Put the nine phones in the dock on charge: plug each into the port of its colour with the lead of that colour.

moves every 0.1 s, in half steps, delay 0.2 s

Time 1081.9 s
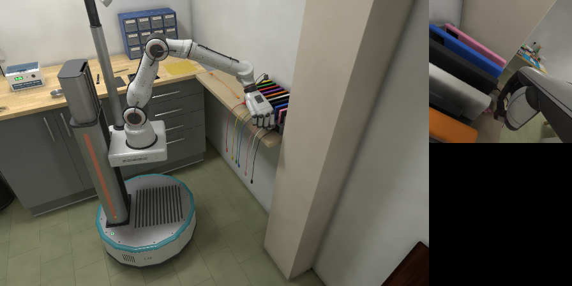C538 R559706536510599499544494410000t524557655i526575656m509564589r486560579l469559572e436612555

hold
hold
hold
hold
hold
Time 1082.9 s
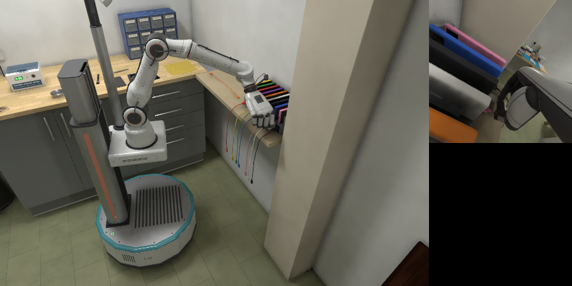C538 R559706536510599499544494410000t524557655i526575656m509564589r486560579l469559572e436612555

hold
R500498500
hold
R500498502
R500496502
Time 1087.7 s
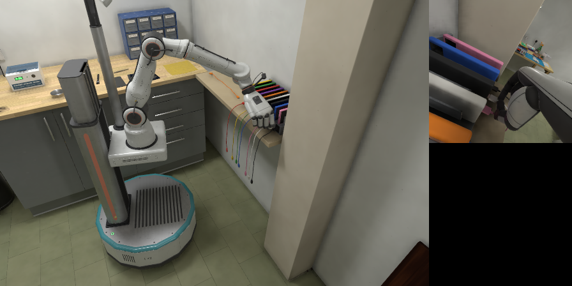C538 R561706536520598504543495410000t524557655i526575656m509564589r486560579l469559572e433610554

R500496502
R502496502
hold
R504496504
hold
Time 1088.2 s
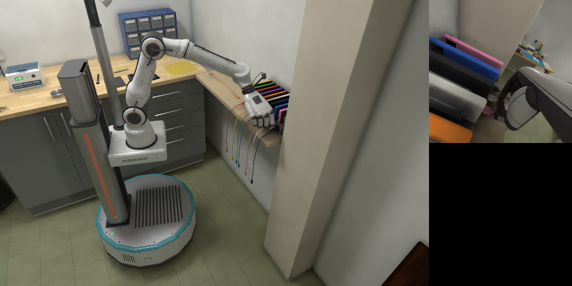C538 R561706537520598504543495410000t524557655i526575656m509564589r486560579l469559572e433610554

R504496504
hold
hold
hold
hold
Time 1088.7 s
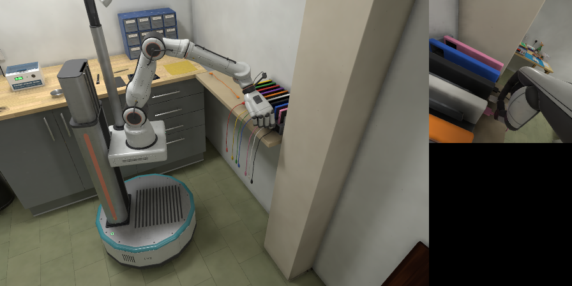C538 R562705537520598504543494410000t523557655i526576657m509564589r486560579l469559572e433610554

hold
R502500504
R502502506
R504502506
hold
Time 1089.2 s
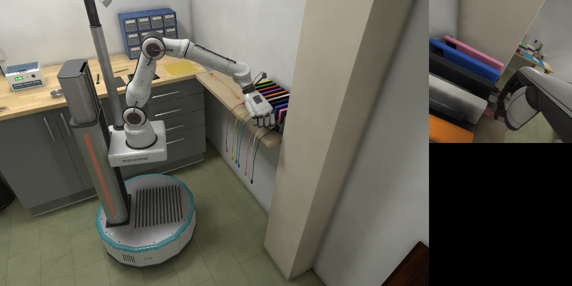C538 R562705537520598504543494410000t523557655i526576657m509564589r486560579l469559572e433610554

R504502506
R505502508
hold
hold
hold
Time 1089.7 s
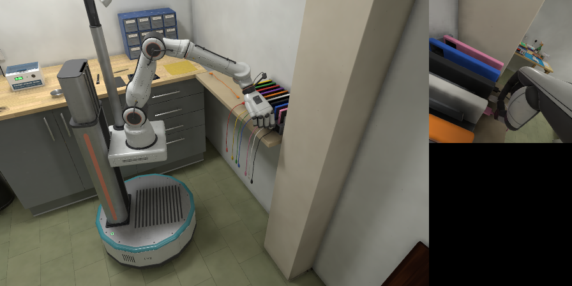C538 R562706537521598504542495410000t523557655i526576657m509564589r486560579l469559572e434610555

hold
hold
R507500507496500498500
R505500508494500498500
R505500508494502498500
R505500508494502498500
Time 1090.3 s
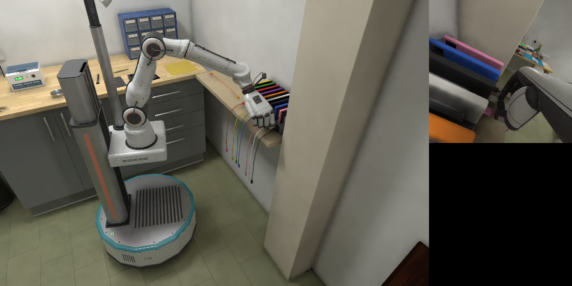C538 R562706537522598502542493409000t523557655i526576657m509564589r486560579l469559572e434610555

R505500508492502497500
R505500508492502497500
R505500508494502498500
R504500506494502498500
hold
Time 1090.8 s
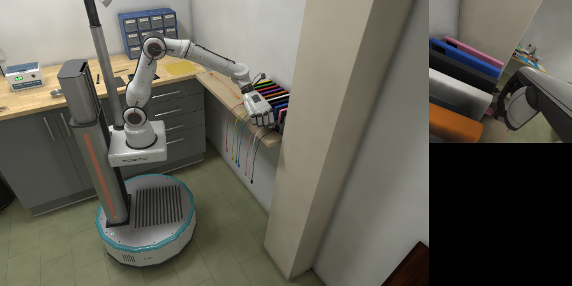C538 R562705537524597496539486409000t523557655i526576657m509564589r486560579l469559572e434611556

hold
hold
hold
hold
R506502503
R506502503502500502500
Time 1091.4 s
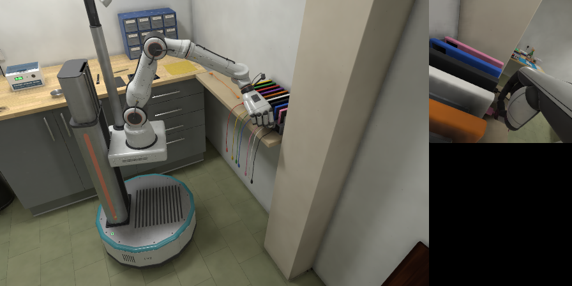C538 R562705537525597494538484409000t523557654i526576657m509564589r486560579l469559572e434611557

R506500503504500504500
R508500503504500504500
R508500503504500502500
R508500505504498502500
R508500505504498502500
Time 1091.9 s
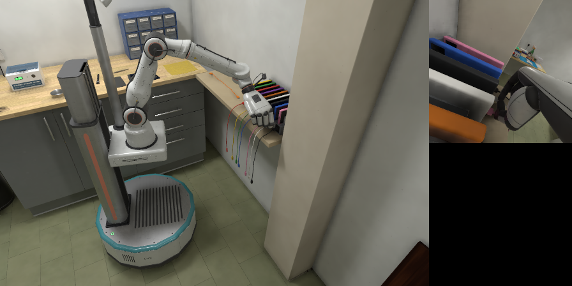C538 R562706537523597496538487408000t523557654i526576657m509564589r486560579l469559572e435611556

R508502505504498502500
hold
R509500507
R509500507500500502500
hold
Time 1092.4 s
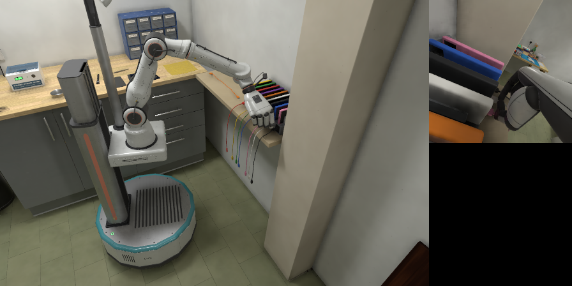C538 R562706537523597499538490408000t523557655i526576657m509564589r486560579l469559572e435611556

hold
hold
hold
hold
hold
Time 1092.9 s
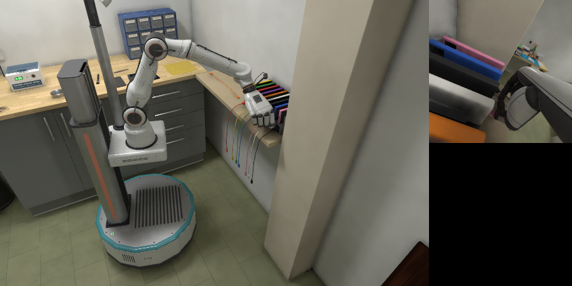C538 R563706537522598499538491408000t523557655i526576657m509564589r486560579l469559572e436611556

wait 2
R506500505
R508500505t502509495i502490495r499501500
R511500507
R513500509
hold
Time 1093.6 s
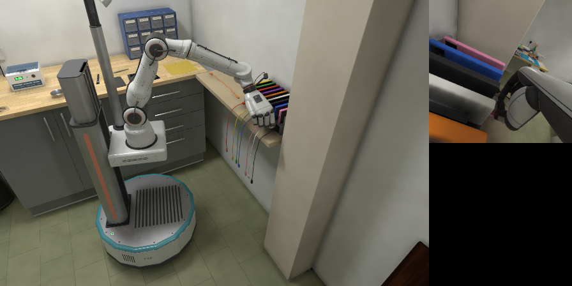C538 R563706537522598499538491408000t523557655i526576657m509564589r486561579l469559572e436611556

hold
hold
hold
hold
R511500507
R513500509
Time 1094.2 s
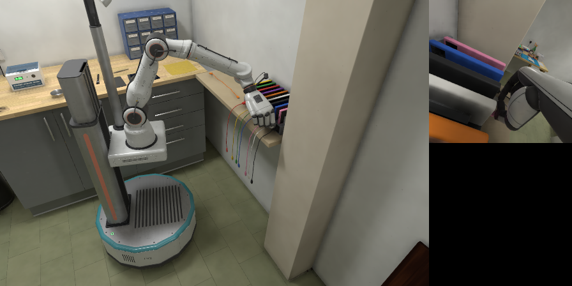C538 R563706538522597499538490408000t523557655i526576657m509564589r485561580l469559572e436612556

hold
R515498511
hold
hold
hold
hold
hold
R517498511
hold
R519498512
R521498512
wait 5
R519498510502496502500
R517498511502494500500
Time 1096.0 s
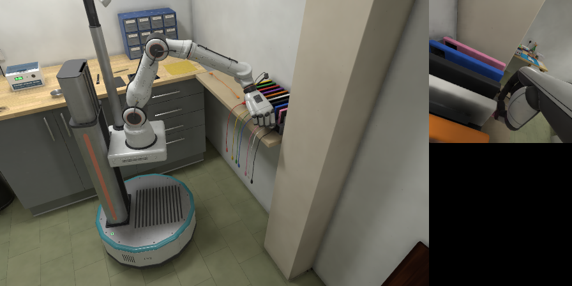C538 R563706538522597499537491408000t523557655i526576657m509564589r485561580l469559572e437612556

R515498509502494500500
R513498509502494502500
R511498507502494502500
R509500507502494500500
R506500505502494500500
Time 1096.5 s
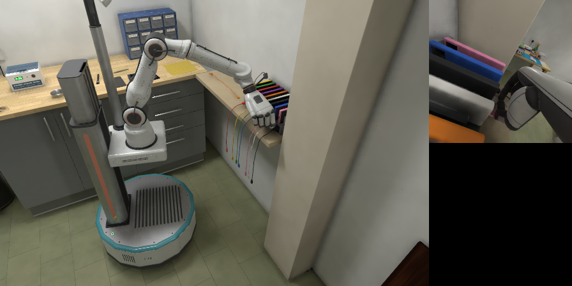C538 R563706538523597502539493408000t523557655i526576657m509564589r485561580l469559572e436611555

R504500506502496502500
R502500504504496502500
hold
R500500504
hold
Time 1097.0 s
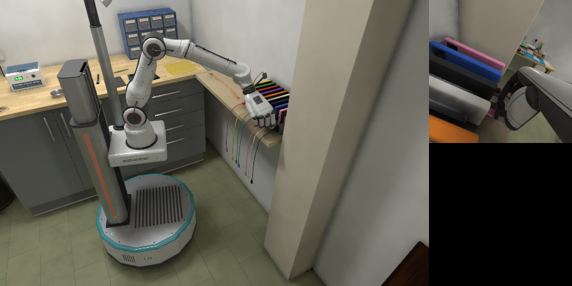C538 R563706538523597505542495409000t523557655i526576657m509564589r485561580l469559572e434610555

R500500504500498500500
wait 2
R500500502
hold
R498500500
R496500498
hold
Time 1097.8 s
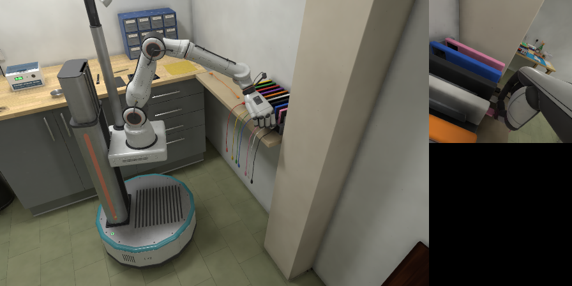C538 R563706538523597506543495410000t524557655i526576657m509564589r485561580l469559572e434610554

Rt501507496i501492496
Rt501506497
Rt501507496
Rt502508496i502491495
hold
hold
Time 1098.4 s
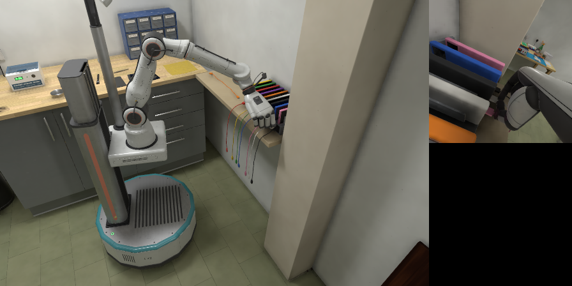C538 R563706537523597506543495410000t524557655i526576657m509564589r485561580l469559572e433610554

hold
hold
R496498498
hold
hold
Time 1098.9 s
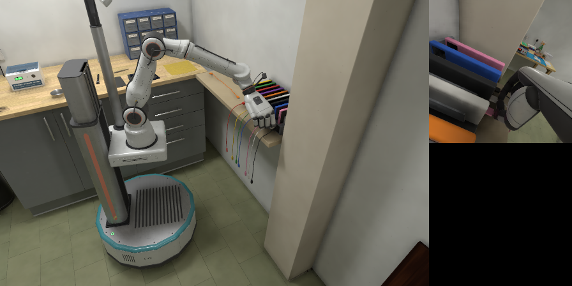C538 R563706537523597506543495410000t525557655i527576657m509564589r485561580l469559572e433610554

R496498498
hold
hold
hold
R498498498
hold
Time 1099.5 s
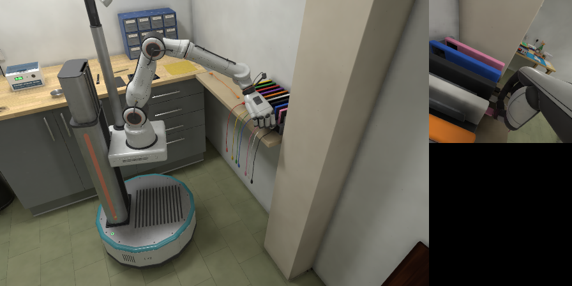C538 R563706537523597506543495410000t525557655i527576657m509564589r485561580l469559572e433610554

R500498500
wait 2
R494498497t501507496i501493496m500500501r500500501l500500501
R490498495t500499498i500501498m500498507r501497504l501499502
R490498495t500491499i499510499m499501510r500499507l501497506
R494496497t499488500i498513500m500499509r500498508l501497510
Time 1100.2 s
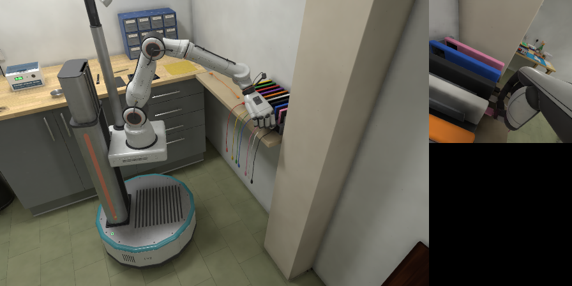C538 R562706537523597506543495410000t525557655i527575657m509564589r485561580l468559573e433610554

R496494498i498511501
R498494500t500495501m500500503r500500503l501499505
R496488500m500500503r500500503l501500502
R494484498t501499500r500500503l501500502
R490482497500498502500t500497500i500502500m500500503r500500503
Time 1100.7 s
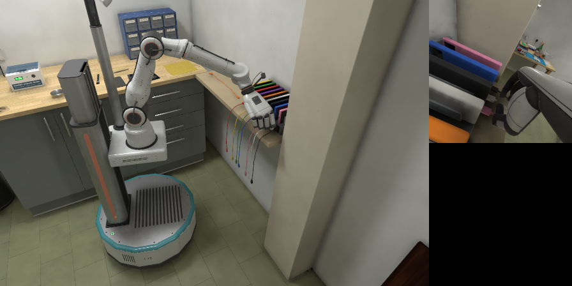C538 R561705537523597506543495410009t524545654i525589656m509563600r486558589l469556583e432610554

R486484497t500497500m500500503r500499502
R474480500498496504500i500502500r500499502
R462474503496494504500m500499502
R449468516495490506500
R440466531495488506500
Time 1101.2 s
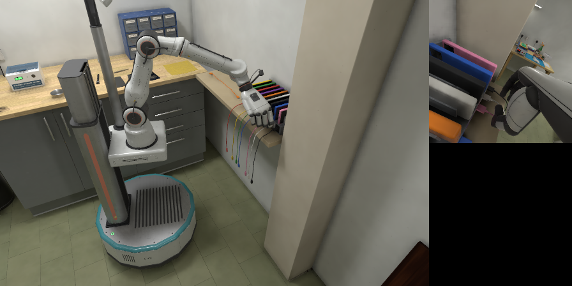C538 R557701536520598505545495411013t524542654i525591657m509563604r486557593l470556585e428608554

R432470556497484506500
R430476576498480504500
R430482598498476502500
R429486612500474502500
R428488620502472504500
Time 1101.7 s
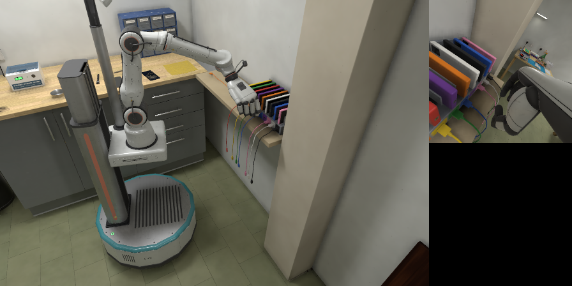C538 R540693549517598503558493418013t524542654i525591657m509562605r486557594l470556585e411604554

R430490620502472504500
R432490622502472504500
R432490620502474502500
R432492622502474502500
R436494624502476504500t500497500i500502500
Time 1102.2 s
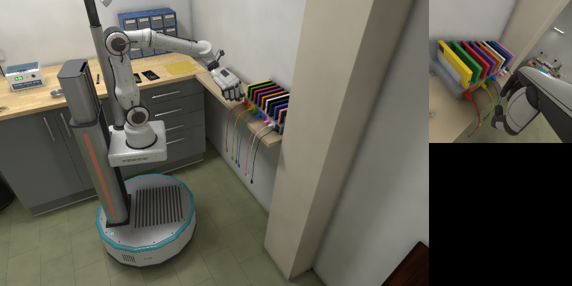C538 R520690581515599506576492435013t524542654i525591657m509562605r486557594l470556585e395604550

R448494625504480504500t499492500i499508500
R458498630504486504500t497487506i497513506
R473502633502492504500t494488511i497513511
R485502638i498508509
R493504639502502504500t499496505
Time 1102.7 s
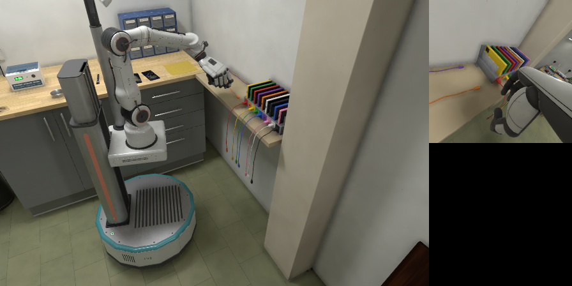C538 R505689615514599508585492448028t523532658i523602660m509562605r486557594l470556585e396604549

R498506643502506502500t501499501
R500508643504506502500
R499508641504506502500t501499500
R499506641504506500500
R501506638504504500500
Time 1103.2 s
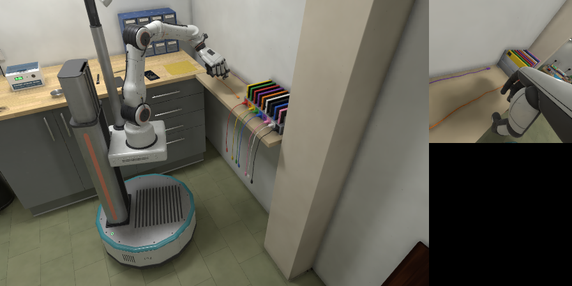C538 R503690652513599508583493445036t520527665i522607667m509562605r486557594l470556585e412606572

R505508632508504499500
R509510630514504497500
R514514623520502494500
R518516621524500494500
R521518611528500494500
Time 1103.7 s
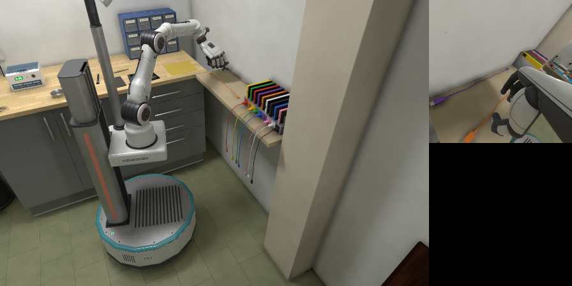C538 R504692689515598512580496440037t521526665i522607667m509562605r486557594l470556585e422621600

R522516601529500492500
R521514587527500492500
R518512571524498494500
R514506547518498495500
R508502527512500497500
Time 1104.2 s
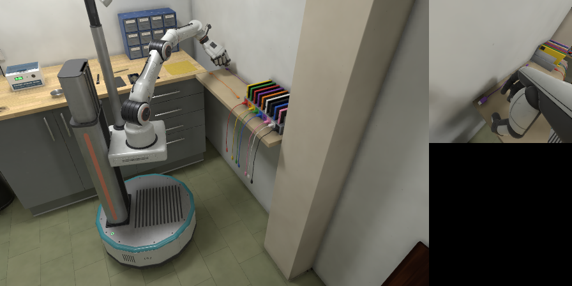C538 R509697717519593532579504439038t521526665i522607667m509562605r486557594l470556585e427637616

R503500512508500497500
hold
hold
R500496498
hold
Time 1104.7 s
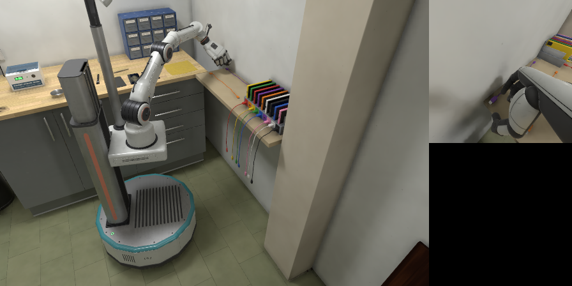C538 R511698723521590539580507440038t521526665i522607667m509562605r486557594l470556585e428641619

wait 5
R498496496
hold
hold
hold
R504504500
R510508503
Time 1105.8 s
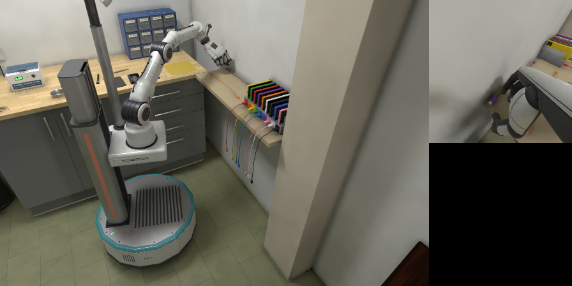C538 R511697723521590539580507440038t521526665i522607667m509562605r486557594l470556585e428640618

R517516509
R521518512
R521524512500498500500
R515522509
R506520503
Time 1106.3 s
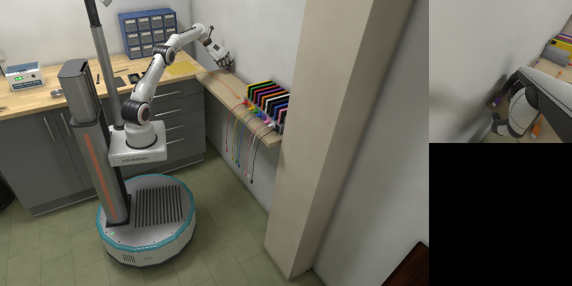C538 R515702725521590538580507440038t521526665i522607667m509562605r486557594l470556585e430646621

R502518500
R500514498
R498510496
R490504495
R481502490
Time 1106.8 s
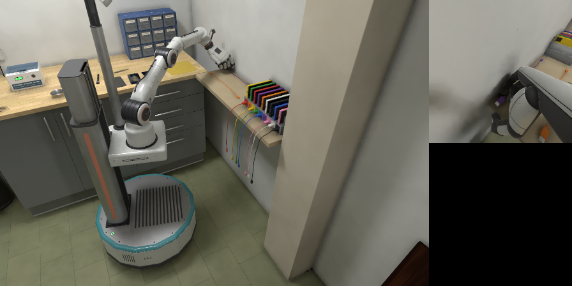C538 R517707726521590539580507441037t521526665i522607667m509562605r486557594l470556585e432650623

R471502484
R464500483
R460500481i499501501
R460500479
R460500479
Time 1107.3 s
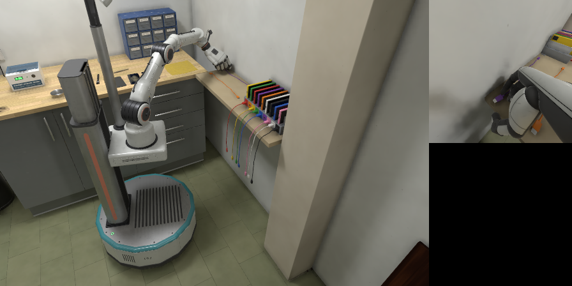C538 R511707724521590539581507441037t521526665i522607667m509562605r486557594l470556585e429643620

R460500479i499501500
R460500481
R464496483i499501500
R477486488
R489474493
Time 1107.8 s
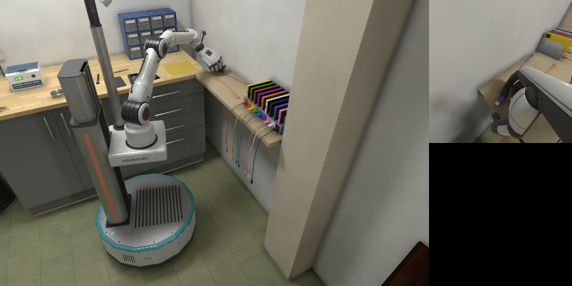C538 R501707719521590539581507441038t521526665i521607667m509562605r486557594l470556585e423633614

R498472496
R500476498t501503496i501497495
R498482498t502509489i502491489
R494488495t503512490i503488490
R487490491500496498500t502510494i502489495
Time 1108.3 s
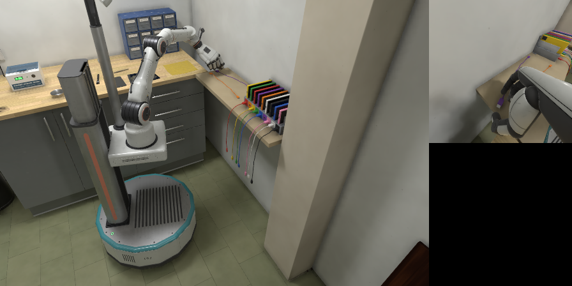C538 R499702718521590539580507441035t522527663i522606664m509562605r486557594l470556585e422631612

R485490489498490498500t501507498
R487490489494480498500i500496500
R491492491492472499500t500503500i500498500
R497498490490462497500t500496500i501497499
R503502492488454495500t500498499i501495498m500500497r500500498l500500498
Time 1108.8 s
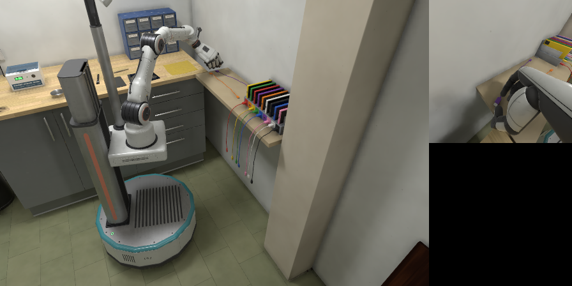C538 R496700716517591538586504450015t524540654i524593657m509562605r486557594l470556585e420627608

R505504494486448495500t500499500i500499500m499500500r500500501l500499500
R508506495486448495500t500505499i500498499m500500499r500500499l500500499
R508506495486448495500t500503501i499502501m500500502r500500501l501500501
R508506495486448495500
R508504495486450497500
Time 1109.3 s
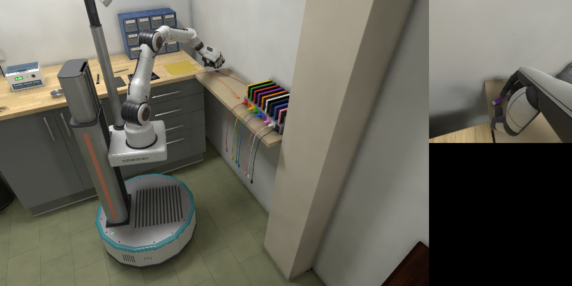C538 R496702714506595530600496493013t524541654i525589656m509562604r486557593l469555584e420621600

R508504495488450497500i500501500
R506504498490458497500
R506504498492466497500
R502502498494476497500
R502500496498486498500
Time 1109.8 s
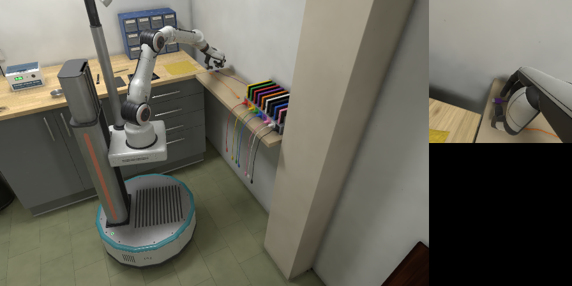C538 R498705713498598518593495536014t524542655i525591656m509562605r486557594l470556585e423619596

R500498498500494500500
hold
hold
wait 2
R504500496502492502500t500501500i500499500
R509502493502486504500t500504499i500497499m500500499r500500499l500500499
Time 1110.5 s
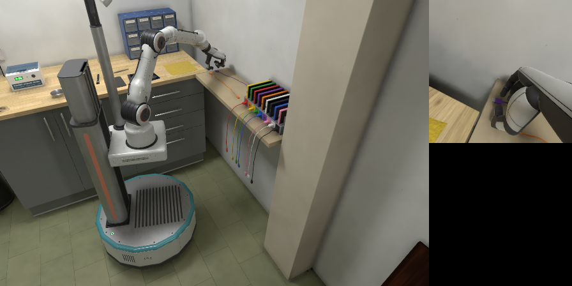C538 R498705713498599516589495545014t524542655i525592656m509562605r486557594l470556585e424619596

R519506490504478506500t500502500i500498500m499500500r500500501l500499500
R525508490506472505500t500501499r500500499l500500499
R527508490506472505500t501503499i501496499m500500498r500500498l500500498
R523508492506476503500t500503500i500495500m500500501r500500501l500500501
R514510495504486502500t500503500i500495500r500500501l500500501
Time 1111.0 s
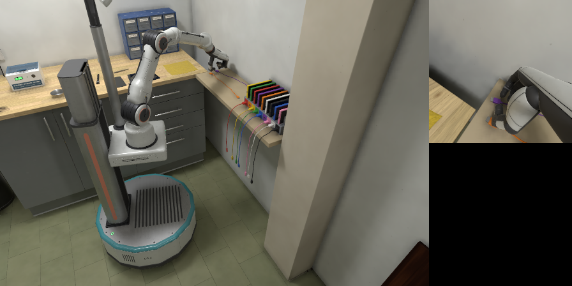C538 R501707712492598517581497558010t524544655i525590656m508561605r486557594l470555584e428619594

R504512496t500503501
R500508498502500502500t500501499i500498499m500501500r500500499l501500499
R500506496t500499500i500499500m500501500r499500500l501500500
Rt500500499i500498499r499500500
R498498498t500504499i501495498m500500497r500501497l500501498
